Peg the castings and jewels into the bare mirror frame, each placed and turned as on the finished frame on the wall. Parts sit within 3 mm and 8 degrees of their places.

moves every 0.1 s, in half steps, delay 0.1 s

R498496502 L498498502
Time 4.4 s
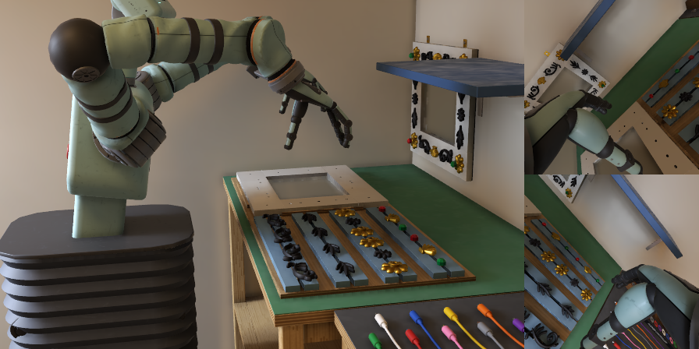C514 R522559535500600500599500517081t513490603i518589604m503590605e432513499 L523559638500600500401500483081t513510603i518411604m503410605e481522707

B500496496
B499486485
B497472471
B496459459
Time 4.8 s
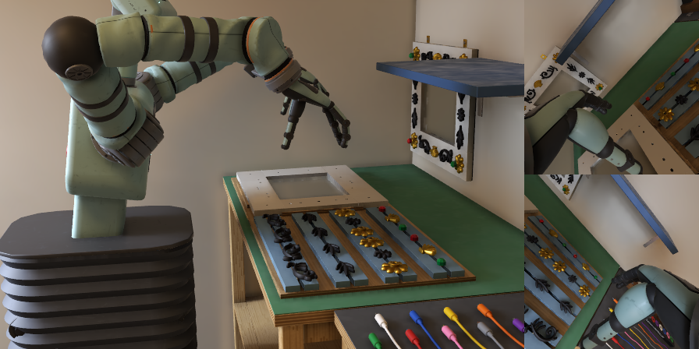C514 R519558527500600499599500512081t513490603i518589604m503590605e427513492 L524559629500600499401500488081t513510603i518411604m503410605e485522697

R496504479 B495449449
B493443442
B492441439
B493442440
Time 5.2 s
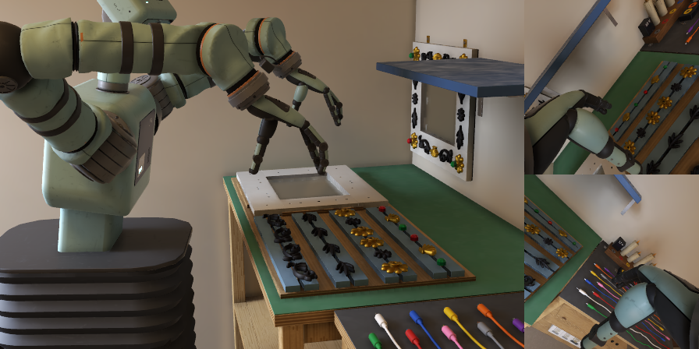C514 R502559481500600500600500495081t513490603i518589604m503590605e406513466 L525559581500600500400500505081t513510603i518411604m503410605e498522659

B494447445
B495456454
B496467466
B498480479
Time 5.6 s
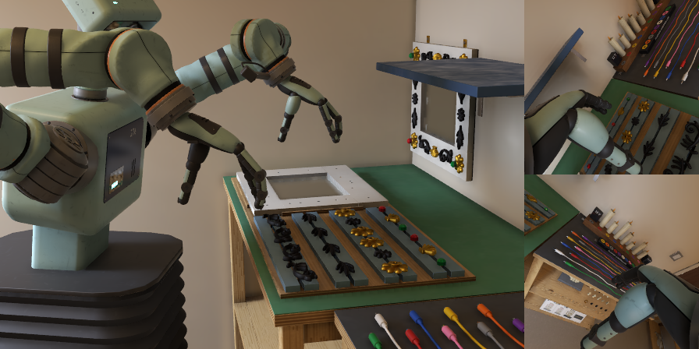C514 R483559451500600501598500482081t513490603i518589604m503590605e389513451 L519559547500600501402500518081t513510603i518411604m503410605e503522631

hold
hold
hold
hold
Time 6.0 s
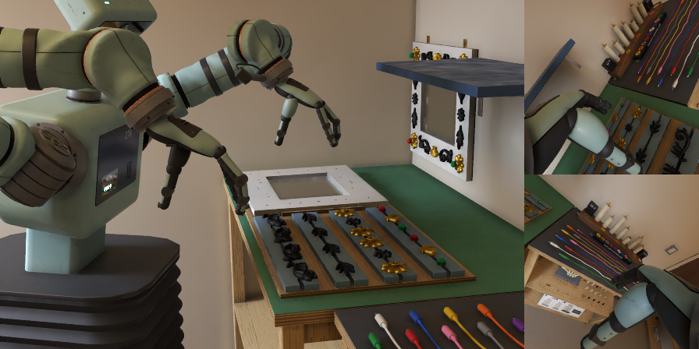C514 R480558448500600500598500479081t513490603i518589604m503590605e383513446 L519559544500600500402500521081t513510603i518411604m503410605e504522623

hold
hold
hold
hold
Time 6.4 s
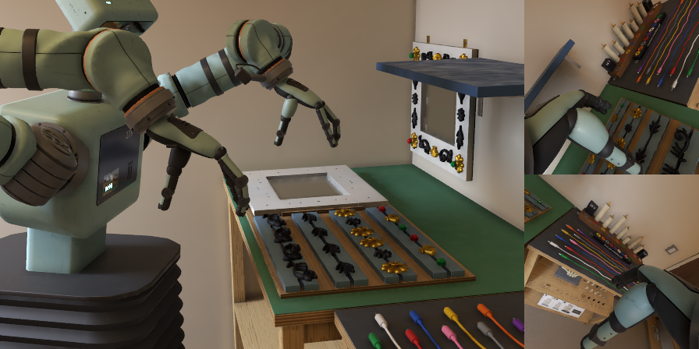C514 R480559447500600500598500479081t513490603i518589604m503590605e383513446 L518559542500600500402500521081t513510603i518411604m503410605e504522622

hold
L499496506
L498498502
Li499500500m500508500
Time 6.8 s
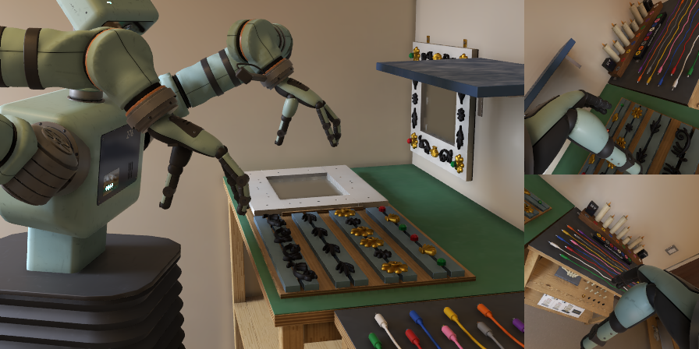C514 R480559448500600500598500479081t513490603i518589604m503590605e383513446 L518559543500600500402500521081t513510603i518411604m503410605e504522622

Li497500500m500529494
Li496500500m501546476
Li496500500m502542464
Lm503523467
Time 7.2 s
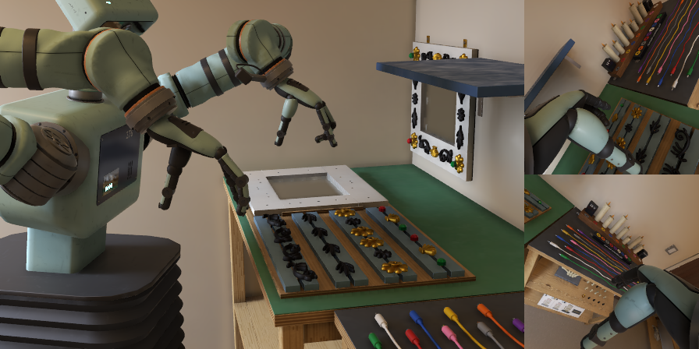C514 R480559447500600500598500479081t513490603i518589604m503590605e383513446 L518559543500600500402500521064t513510603i514411604m504456584e504522622

L498496502
L498496502m500502493
Lm500501495
L502502502t500497501i500504501m500500497
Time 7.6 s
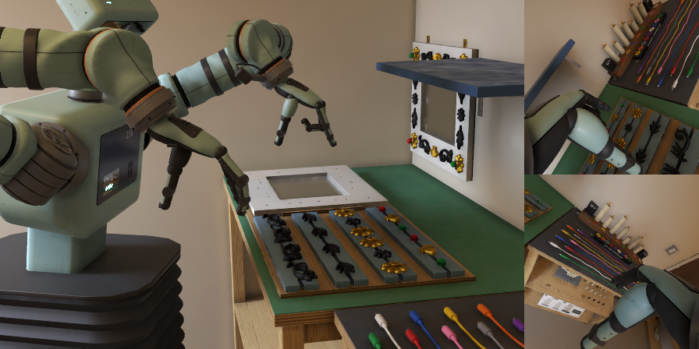C514 R480559447500600500598500479081t513490603i518589604m503590605e383513446 L518559543500600500402500521060t513511603i513412604m505463565e504522622

L512514500t500492501i500509498
L525530499t500489497i500512492
L542552496t500488492i500510489
L556568493500502500500t500489487i500503492
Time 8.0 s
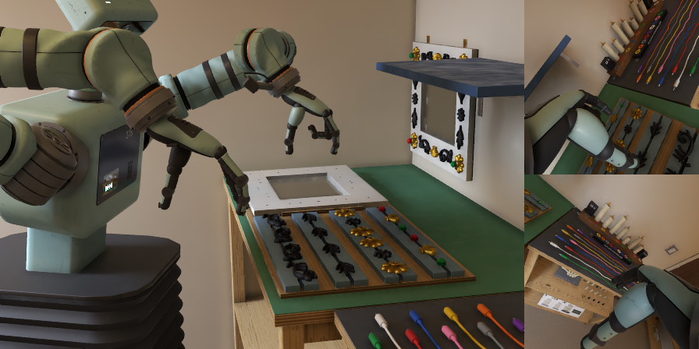C514 R480559447500600500598500479081t513490603i518589604m503590605e383513446 L523564542500600500402500520044t513501603i513426601m505463563e505525622

L565580491t500496493i500503494
L567586489498502498500t500497495i500502497
L569588490498502498500t500495500i501507499m500500499
L569586490498502498500t500499498i500500499m500500499
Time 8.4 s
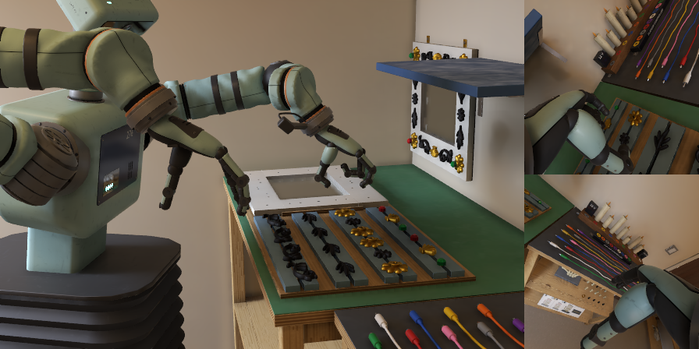C514 R480559447500600500598500479081t513490603i518589604m503590605e383513446 L539586539499600501402499522033t513492593i513431593m505463562e510544619

L569586490498502498500t500501499m500501500
L567586491498502498500t499501498m500500501
L558584493498502498500
L544574495498502498500
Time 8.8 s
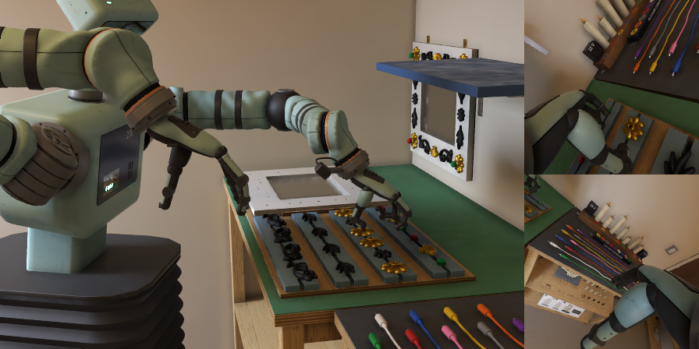C514 R480559447500600500598500479081t513490603i518589604m503590605e383513446 L553603537499600501403499523033t513492592i513430592m505464563e511556615

L523554498
L508534502
L500516502
hold
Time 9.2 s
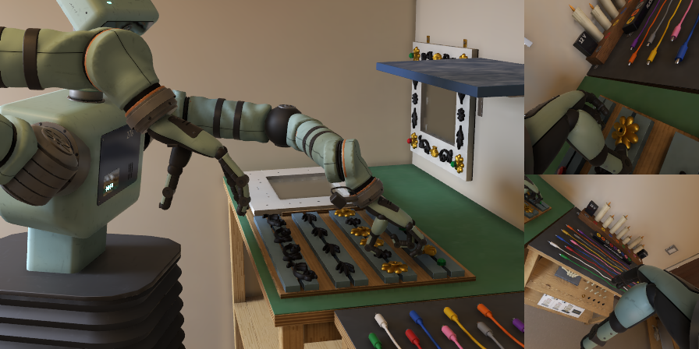C514 R480559447500600500598500479081t513490603i518589604m503590605e383513446 L557614536500600500403500524033t512492592i513429592m505463563e510564612

hold
hold
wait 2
L497492504
hold
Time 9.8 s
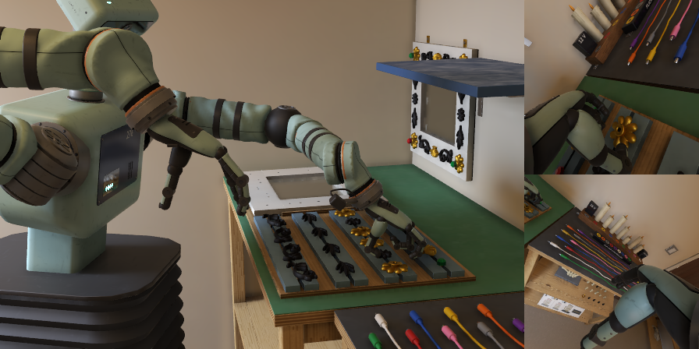C514 R480559447500600500598500479081t513490603i518589604m503590605e383513446 L557614536500600500403500524033t512492592i513429592m505463563e510564613

hold
hold
L498502500
L498508498
L498510500
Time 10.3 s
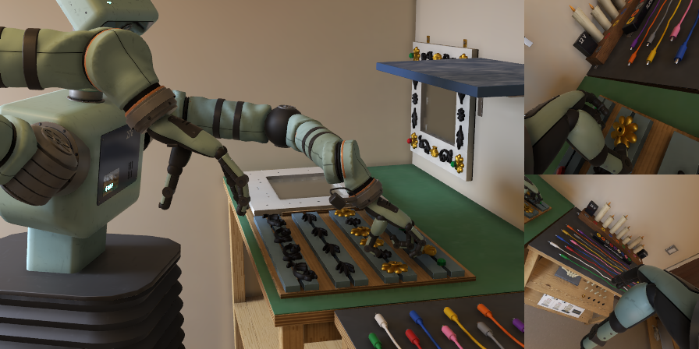C514 R480559447500600500598500479081t513490603i518589604m503590605e383513446 L557614535500600500403500524033t512492592i513429592m505463563e510565612

L498508502
L497510504500500502500
L497512504
L499512504
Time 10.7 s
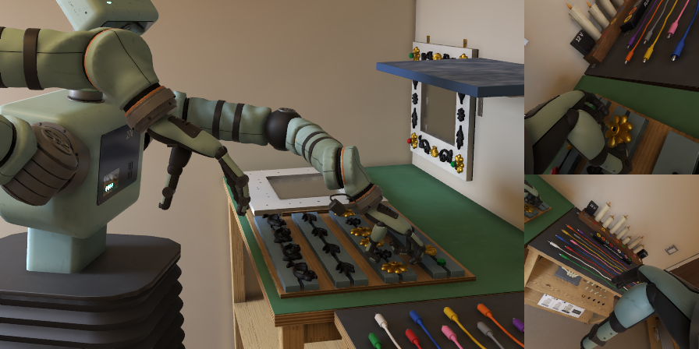C514 R480559447500600500598500479081t513490603i518589604m503590605e383513446 L557617535499600500403499524033t512492592i513429592m505463563e510566612

L500510502
hold
hold
Lt501497499i500503499
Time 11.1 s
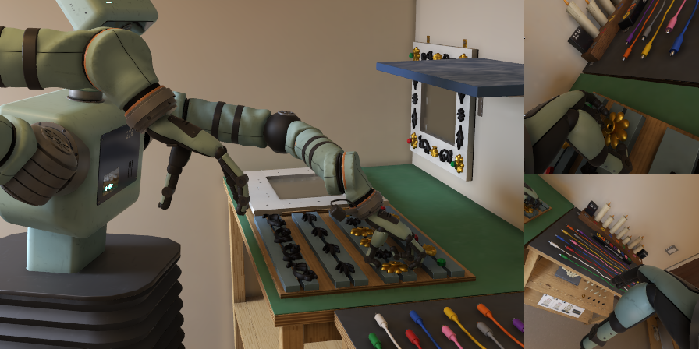C514 R480559447500600500598500479081t513490603i518589604m503590605e383513446 L557619535500600500403500524033t512492591i513430592m505463563e510567612

L498500502t501495499i500505500
hold
Lt500499500i500502500m500500499
Lt500497500i501505499m500500498
Lm500500497
Lt500496499i501506499
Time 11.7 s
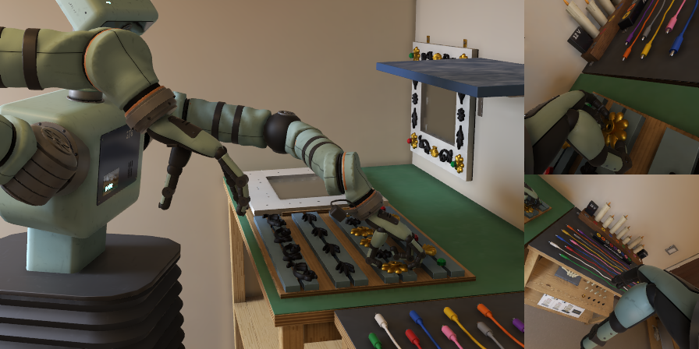C514 R480559447500600500598500479081t513490603i518589604m503590605e383513446 L557619535499600500403499524028t513489591i513432591m505463561e510567612

Lm500500497
L498496502
Lm500500498
L498496502
L498494502
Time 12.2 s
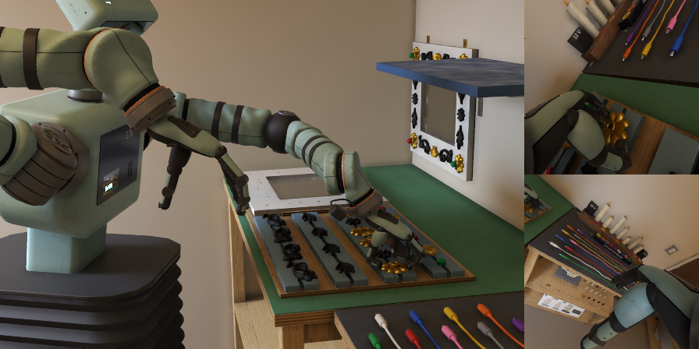C514 R480559447500600500598500479081t513490603i518589604m503590605e383513446 L557619535499600500403499524028t513488591i513432591m505463558e510567612

L498490502t500495499i501507499m500500498
L497488504
L499488504t500494499i501509498m500500498
hold
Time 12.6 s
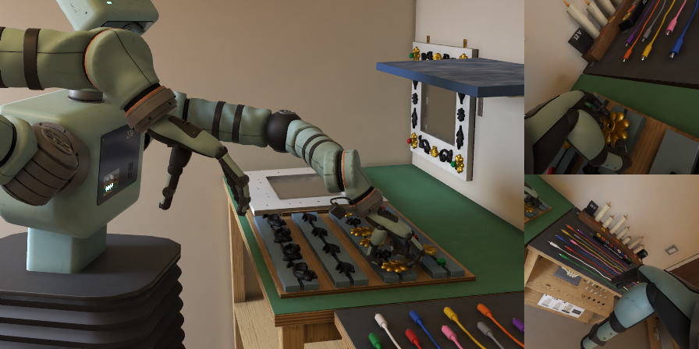C514 R480559447500600500598500479081t513490603i518589604m503590605e383513446 L557618535499600500403499524028t513488591i513432592m505463556e510567612

L498494502t500493499i501510498m500500498
L498496502
hold
Lm500499498
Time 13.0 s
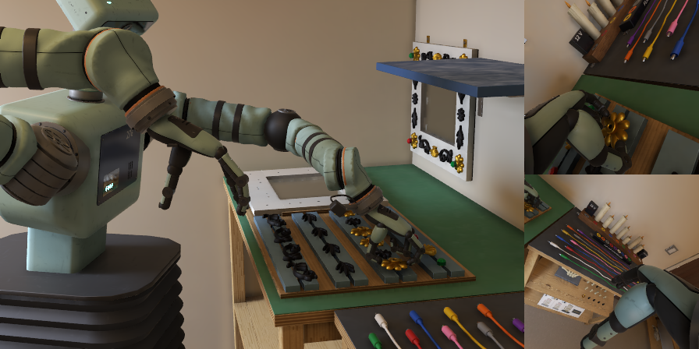C514 R480559447500600500598500479081t513490603i518589604m503590605e383513446 L557617535499600500403499524028t513489591i513433592m505463554e510566612

hold
L497488504
L497470505
L497458524500498500500
L496454558500494498500
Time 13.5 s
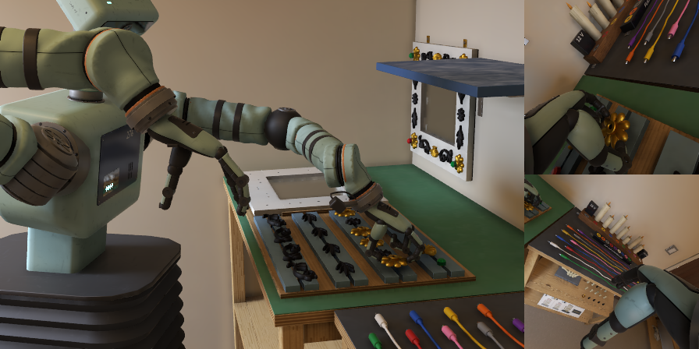C514 R480559447500600500598500479081t513490603i518589604m503590605e383513446 L557615535499600500403499524028t513489591i513433592m505462553e510565612

L496464589500490500500
L494480609500486500500
L492492619500486500500
L494498621500486500500
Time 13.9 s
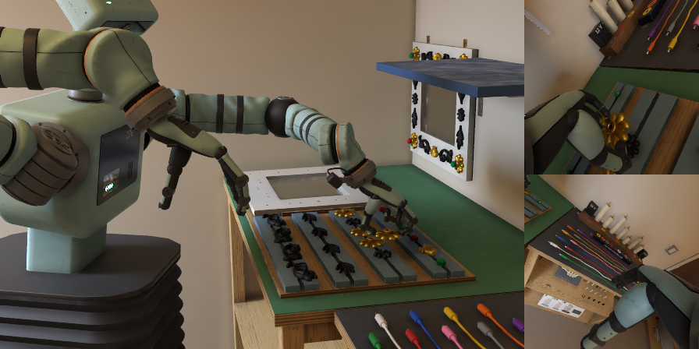C514 R480559447500600500598500479081t513490603i518589604m503590605e383513446 L557608552500600500401500517028t513489591i513433592m505462552e510561628

L494500621500484502500
L494498619500484502500e466482587
L494498619502486500500
L492498621502486500500
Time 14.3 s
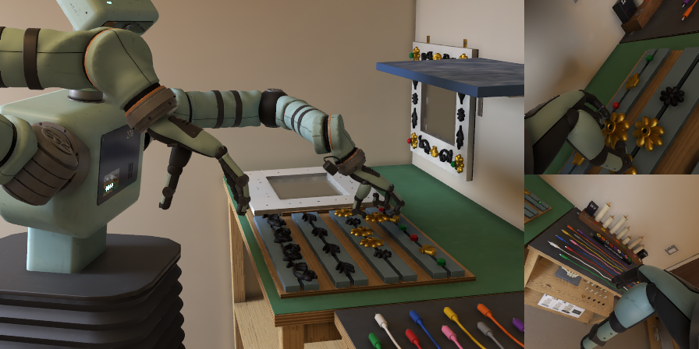C514 R480559447500600500598500479081t513490603i518589604m503590605e383513446 L556608582500600499400500505028t513489591i513433592m505462552e501557655

L492498619500484500500
L494498619500484500500
L494496619500486500500
L493496617500486500500
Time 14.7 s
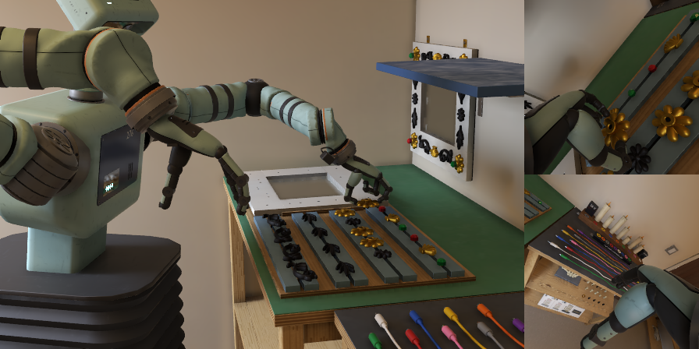C514 R480558447500600500598500479081t513490603i518589604m503590605e383513446 L555608605501600499400501494028t513489591i513433592m505462552e492554668

L493498617502484500500
L495498617502484500500
L495498617500486500500
L493496617500486500500
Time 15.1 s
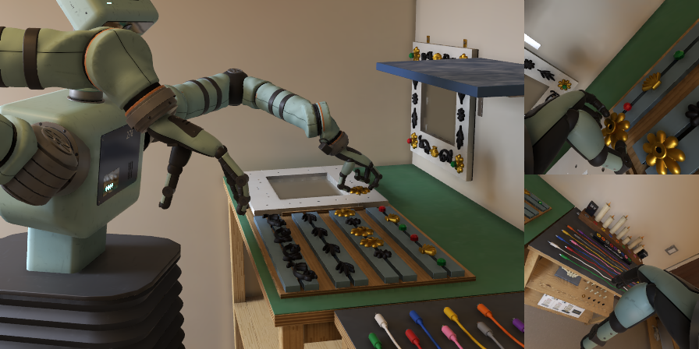C514 R480558448500600500598500479081t513490603i518589604m503590605e383513446 L554608634501600499402501482028t513489591i513433592m505462552e475547681

L493496617502486500500
L493498617502484500500
L493498615500484498500
L495496615500486498500
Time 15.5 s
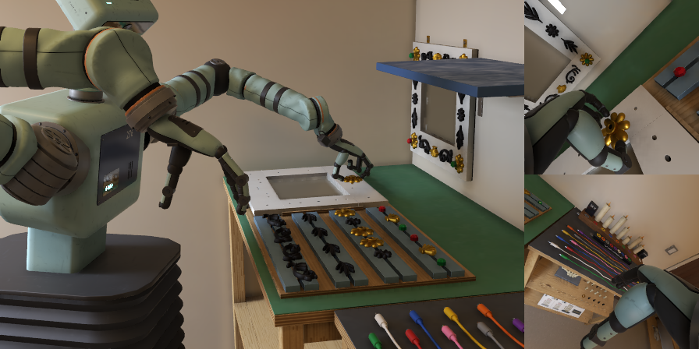C514 R480558448500600500598500479081t513490603i518589604m503590605e383514446 L553608660501600500404501471028t513489591i513433592m505462552e465542686

L493496615500486500500
L493498617500486500500
L493498617502484498500
L493496617502484498500
